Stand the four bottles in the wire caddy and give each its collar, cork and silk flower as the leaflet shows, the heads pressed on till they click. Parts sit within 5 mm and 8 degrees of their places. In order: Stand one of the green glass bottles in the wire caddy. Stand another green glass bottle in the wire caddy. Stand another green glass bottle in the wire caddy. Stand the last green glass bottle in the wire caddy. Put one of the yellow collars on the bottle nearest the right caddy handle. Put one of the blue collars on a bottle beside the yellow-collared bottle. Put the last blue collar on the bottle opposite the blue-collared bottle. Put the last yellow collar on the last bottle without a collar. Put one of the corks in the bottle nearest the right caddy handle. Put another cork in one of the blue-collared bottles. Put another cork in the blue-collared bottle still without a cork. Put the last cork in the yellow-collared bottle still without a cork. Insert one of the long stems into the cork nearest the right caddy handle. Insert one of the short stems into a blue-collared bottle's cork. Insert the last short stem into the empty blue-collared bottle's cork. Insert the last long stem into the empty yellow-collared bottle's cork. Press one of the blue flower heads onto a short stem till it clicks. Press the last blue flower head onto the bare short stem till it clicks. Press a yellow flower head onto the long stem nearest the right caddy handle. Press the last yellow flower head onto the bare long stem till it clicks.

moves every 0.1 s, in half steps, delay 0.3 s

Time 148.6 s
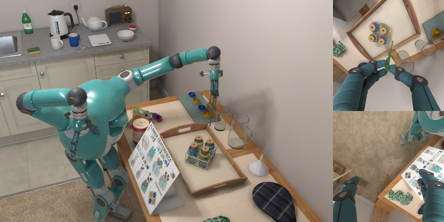C537 R419738514500600500547500588127t500425646i512574647m488574647e356708543 L575756639515598486530509595004t500509644i512488644m488490647e522736696

L480520413500512500500
L482518427501510498500
L487512449501508498500
L492508468
L496504486498502499500
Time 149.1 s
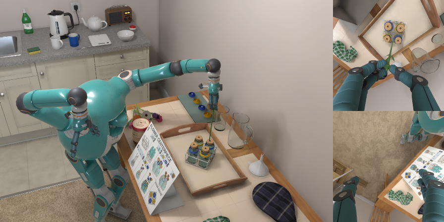C537 R419738514500600500547500588127t500425646i512574647m488574647e356708543 L570761612512598484541509591004t500509644i512488644m488490647e522736675

hold
L500500500
hold
hold
L495500503
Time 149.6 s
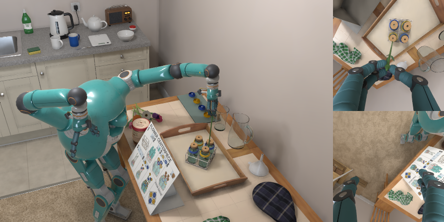C537 R419738514500600500547500588127t500425646i512574647m488574647e356708543 L568763604513598484544509589004t500509644i512488644m488490647e521737670

L492500506
L490502505
L490502505
L488504504
L490506505
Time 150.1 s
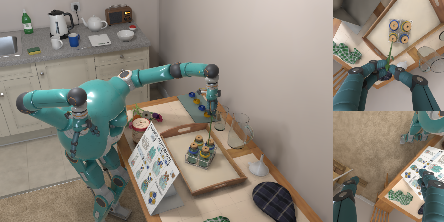C537 R419738514500600500547500588127t500425646i512574647m488574647e356708543 L567763604513598484544509589004t500509644i512488644m488490647e522737671

L495508503
L498510499499500502500
L498512499
L500512500
L500510500
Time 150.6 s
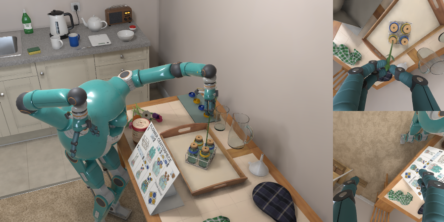C537 R419738514500600500547500588127t500425646i512574647m488574647e356708543 L564764606513598484544509589004t500509644i512488644m488490647e523738675

L500508500
hold
L500502500
hold
hold
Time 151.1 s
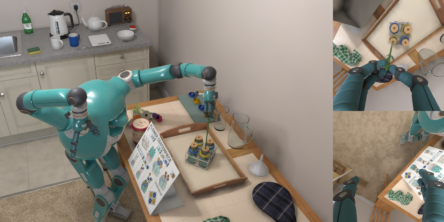C537 R419738514500600500547500588127t500425646i512574647m488574647e356708543 L564767605512598483544510589004t500509644i512488644m488490647e523740676

L502520501
L501542503
L501560503
L501568503
L501572503501500498500
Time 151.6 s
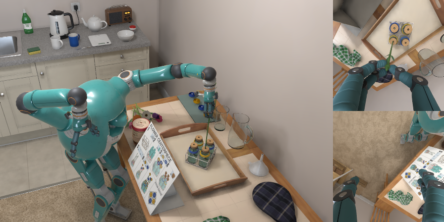C537 R419738514500600500547500588127t500425646i512574647m488574647e356708543 L564769605512598483544510589004t500509644i512488645m488490647e524741676

L501572503499500497500
L501566503
L499558502
L499544502
L500530500
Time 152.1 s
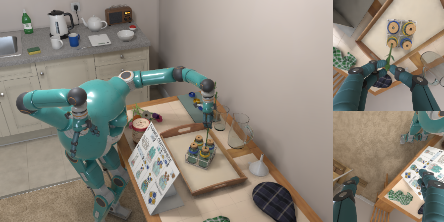C537 R419738514500600500547500588127t500425646i512574647m488574647e356708543 L564787606513598483544509589004t500509644i512488644m488490647e527750682

L500514500
hold
hold
hold
Lt500498499i500503499
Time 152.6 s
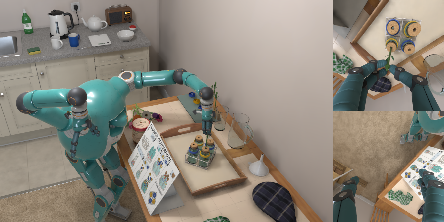C537 R419738514500600500547500588127t500425646i512574647m488574647e356708543 L564798606513598483544510589004t500509644i512488645m488490647e528755684

L500500500t500501500i500501500
Lt500502500i500499500m500498500
Lt500503500i500497500m500497500
L500498500t500503500i500496500m500495500
L500492500t500507501i500493501m500491500
L502474501t500507501
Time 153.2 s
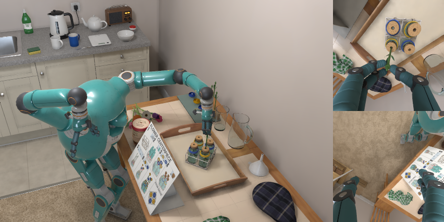C537 R419738514500600500547500588127t500425646i512574647m488574647e356708543 L564798606513598483544510589006t500511644i512487645m488490647e528755684

L502460507500502500500t500506501i500497501
L508464534502510501500
L516480566504520499500i500500501
L520494591506528500500t500501500
L523502602506532500500
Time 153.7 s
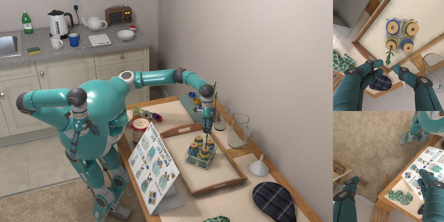C537 R419738514500600500547500588127t500425646i512574647m488574647e356708543 L565793607513598482545510589022t500519645i512480646m488480647e527753684

L524506605506532502500
L526506606506530502500
L526504606506528500500
L525502607506530500500
L525500607506530500500
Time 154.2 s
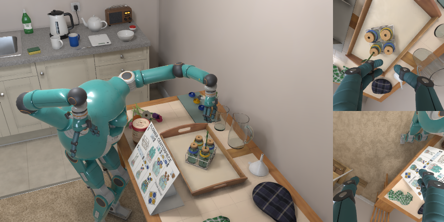C537 R419738514500600500547500588127t500425646i512574647m488574647e356708543 L570791631509598484565506575024t500521645i512480647m488480647e526752701

L525502607506528500500
L524500605506528500500
L524500605506528500500
L524500605504528499500e482490534
L525502607506528500500
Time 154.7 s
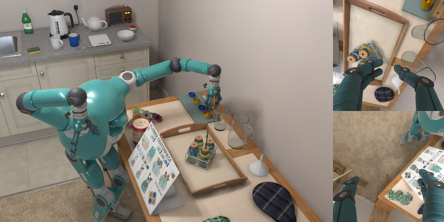C537 R419738514500600500547500588127t500425646i512574647m488574647e356708543 L577791660506599488583502555024t500521645i512480647m488480647e521752717

L526504606506530500500
L525508603506532500500
L524510605506530500500
L524512605506528500500
L525518603506528500500
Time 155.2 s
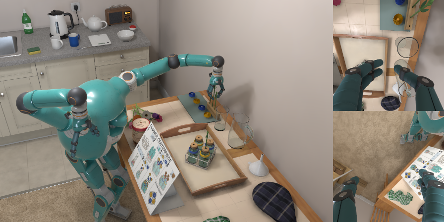C537 R419738514500600500547500588127t500425646i512574647m488574647e356708543 L584792689503600492595500531024t500521645i512480647m488480647e517751725

L524520599506528500500
L520518587507528498500
L517516571505524497500
L512512552504516499500
L510508533504512499500
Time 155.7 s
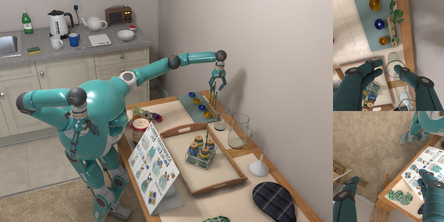C537 R419738514500600500547500588127t500425646i512574647m488574647e356708543 L591796717501600497600500505024t500521645i512480647m488480647e517753724

L506502515
hold
hold
hold
L501520492
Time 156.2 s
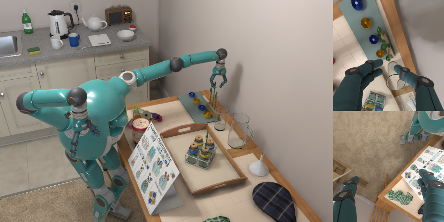C537 R419738514500600500547500588127t500425646i512574647m488574647e356708543 L594799730501600500599499490024t500521645i512480647m488480647e521753719

L500540487499500502500
L501554492
L502554494
L501542498
L500528500
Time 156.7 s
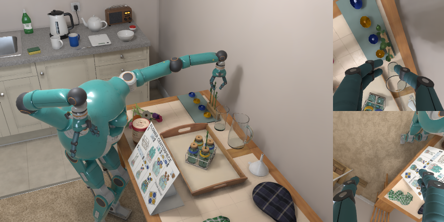C537 R419738514500600500547500588127t500425646i512574647m488574647e356708543 L594803729501600500600499490024t500521645i512480647m488480647e520756721

L500514500
hold
hold
hold
Lt500494499i500506498m500503500
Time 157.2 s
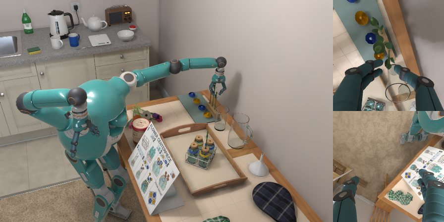C537 R419738514500600500547500588127t500425646i512574647m488574647e356708543 L594813728500600500600500490024t500521645i512480647m488480647e519760723

Li500507498m500503501
Lt500494499i500507498
Lt500494499i500506498m500503501
Lt500494499i500506498m500504500
Lt500494498i500506497m500505499
Lt500494499i500506498m500506499
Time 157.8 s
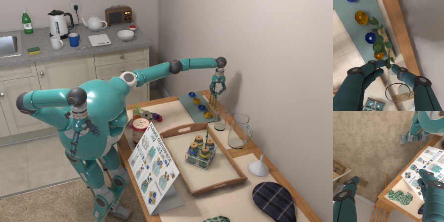C537 R419738514500600500547500588127t500425646i512574647m488574647e356708543 L594813728500600500600500490013t500515644i512487645m488482648e519760723

Li500506498m500505499
hold
hold
Li500507497
hold
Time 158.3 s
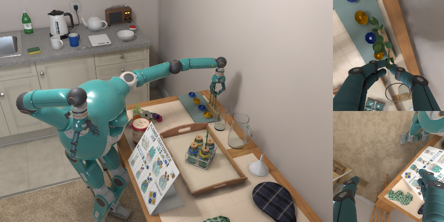C537 R419738514500600500547500588127t500425646i512574647m488574647e356708543 L594813728500600500600500490004t500510644i512489644m488489647e519760723

L500498500
L500482500
L500466500
L498456499
L498454499
L498454499
L497456497
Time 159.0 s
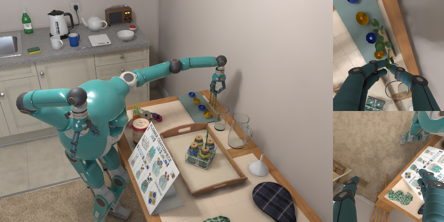C537 R419738514500600500547500588127t500425646i512574647m488574647e356708543 L594809728500600500600499490004t500510644i512489644m488490647e519758722

L484450484500496500500
L467444472502490501500
L450436460500484500500
L439434448500480500500
L435434441500480500500
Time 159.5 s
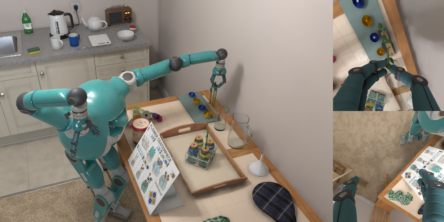C537 R419738514500600500547500588127t500425646i512574647m488574647e356708543 L593796726501600500600499491004t500510644i512489644m488490647e519753722

L437436437499480502500
L442442428497478501500
L449450420497478501500
L457458408499476502500e508484482
L466468400499476502500e519484468
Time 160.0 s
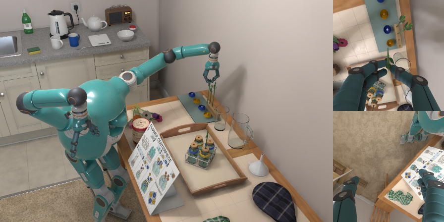C537 R419738514500600500547500588127t500425646i512574647m488574647e356708543 L577778713501600501600499508004t500510644i512489644m488490647e509746734

L476482393499474502500e522480459
L485492392499474502500e522478453
L490496391497476501500e524478447
L492500392497478501500e524476441
L492500390500478500500e524480434
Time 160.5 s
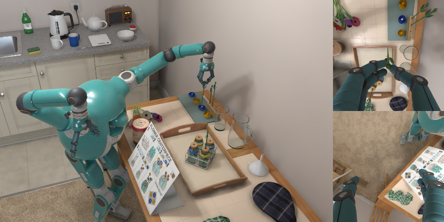C537 R419738514500600500547500588127t500425646i512574647m488574647e356708543 L566769688501600501595499530004t500510644i512489644m488490647e512742729

L492502390500476500500e521478429
L490504389498474499500e520482429
L485506392498472499500e517490430
L481510393500474500500e514494427
L478516396500476500500
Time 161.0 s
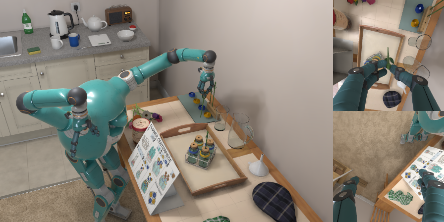C537 R419738514500600500547500588127t500425646i512574647m488574647e356708543 L563768658500600500586499551004t500510644i512489644m488490647e518736712

L475518397500476500500
L471516402498476499500
L472520413498476499500
L477518431500480500500
L483514450500486500500
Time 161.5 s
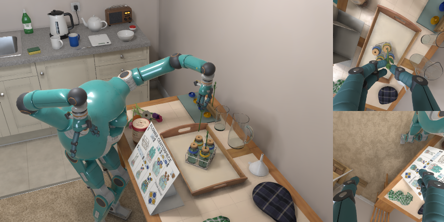C537 R419738514500600500547500588127t500425646i512574647m488574647e357708543 L558771629500600500572500570004t500510644i512489644m488490647e522734692

L489510469498490499500
L494504485
hold
hold
hold
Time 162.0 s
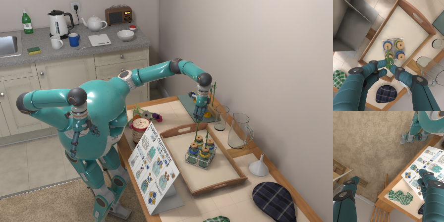C537 R419738514500600500547500588127t500425646i512574647m488574647e357708543 L552776612500600500559500581004t500510644i512489644m488490647e522735679

L499502504
L499504508
L499504510
L499506508
L499508504
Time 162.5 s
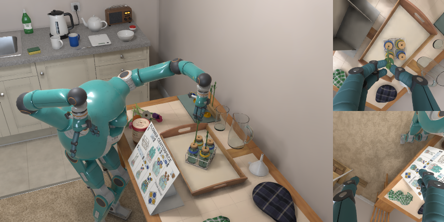C537 R419738514500600500547500588127t500425646i512574647m488574647e357708543 L551776611500600499559500581004t500510644i512489644m488490647e522735679

L499512502
L500512500
L500510500
L500510500
L500510500
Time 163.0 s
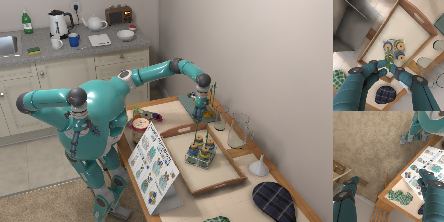C537 R419738514500600500547500588127t500425646i512574647m488574647e357708543 L551778613500600499559500581004t500510644i512489644m488490647e523736681

hold
hold
hold
L501482498
L502468494501500498500
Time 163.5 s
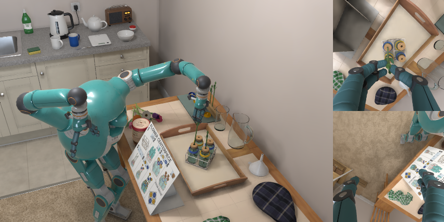C537 R419738514500600500547500588127t500425646i512574647m488574647e357708543 L551780613500600499559500581004t500510644i512489644m488490647e523737682

L503472491499500496500
L505486491499500491500
L504496495
hold
hold
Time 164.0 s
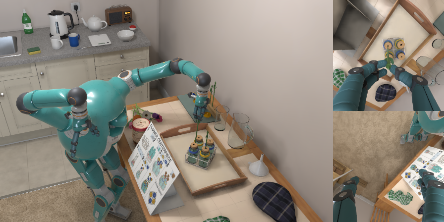C537 R419738514500600500547500588127t500425646i512574647m488574647e357708543 L552775612503600499559499581004t500510644i512489644m488490647e522735680

L495500503
L492500506
L491502508
L491504508
L491506508
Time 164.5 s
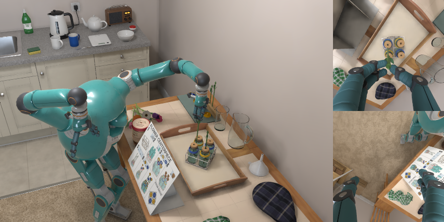C537 R419738514500600500547500588127t500425646i512574647m488574647e357708543 L551775612505600499559498581004t500510644i512489644m488490647e522734680

L492508506
L495510503
L497510501
L500510500
L500512500
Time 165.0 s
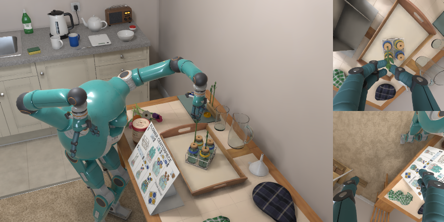C537 R419738514500600500547500588127t500425646i512574647m488574647e357708543 L549777613505600499559498581004t500510644i512489644m488490647e522734683

L500510500
L500508500
hold
L500502500
hold
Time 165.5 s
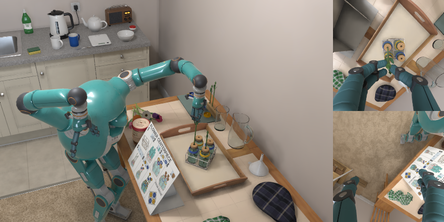C537 R419738514500600500547500588127t500425646i512574647m488574647e357708543 L549779614505600499559498581004t500510644i512489644m488490647e523736684

hold
L500522500
L498544499
L499560502
L499568502
L497574501499500497500
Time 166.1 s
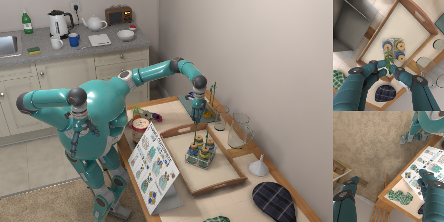C537 R419738514500600500547500588127t500425646i512574647m488574647e357708543 L549781613505600499559498581004t500510644i512489644m488490647e523736685

L497570501
L497564501e505518504
L498558499e504516499
L498544499e504516501
L499532502
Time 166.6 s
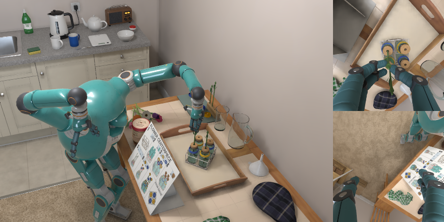C537 R419738514500600500547500588127t500425646i512574647m488574647e357708543 L548800614506600498559498581004t500510644i512489644m488490647e526744687

L500510500
L500504500
hold
L500500500
Lt500497499i500505498
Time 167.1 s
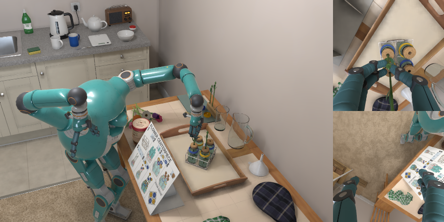C537 R419738514500600500547500588127t500425646i512574647m488574647e356708543 L548810614506600498559498581004t500510644i512489644m488490647e526747688

Lt500499500i500502500
L500502500t500501500i500499500m500499500
L500500500t500502500i500498500m500497500
Lt500503500i500497500m500496500
L500496500t500504500i500496500m500495500
L500494500t500507500i500492501m500492500
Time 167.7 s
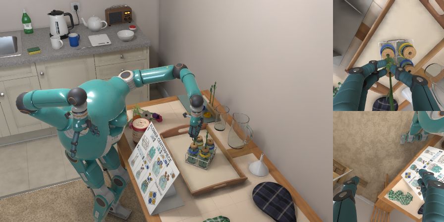C537 R419738514500600500547500588127t500425646i512574647m488574647e356708543 L548810614506600498559498581005t500511645i512488645m488490647e526748688

L500478500t500507501
L503458505i500497502
L508446526500506500500
L514446553500512500500
L520446574500518500500t500501500
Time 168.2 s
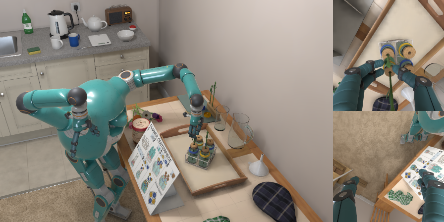C537 R419738514500600500547500588127t500425646i512574647m488574647e356708543 L548808614506600498559498581020t500518645i512481645m488482647e526747688

L522450585502520501500
L525456589502522501500
L525460590502522501500
L526466593502518501500
L525470595502516501500
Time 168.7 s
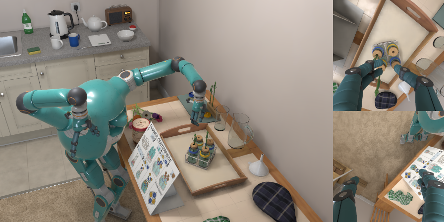C537 R419738514500600500547500588127t500425646i512574647m488574647e356708543 L552794629506600498568498573024t500521646i512480647m488480647e523742700

L527478597501520503500
L528484600501524503500
L528490600502524501500
L529496598502522501500
L528500600502520501500e470498545
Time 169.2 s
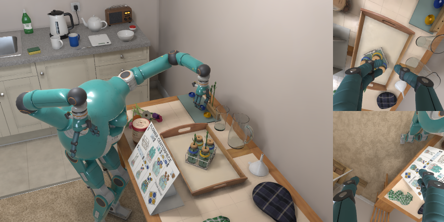C537 R419738514500600500547500588127t500425646i512574647m488574647e356708543 L560785654505600498580498559024t500521646i512480647m488480647e517741718

L528500600502518501500
L528498600502518501500
L528500600502518501500
L528500600502520501500
L527500597502520501500
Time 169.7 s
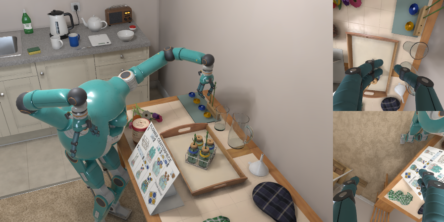C537 R419738514500600500547500588127t500425646i512574647m488574647e356708543 L568783681503600498591498542024t500521646i512480647m488480647e510741731

L529500598503520499500
L528500600503518499500
L528500600502518501500
L527500597502520501500
L527504595502524501500
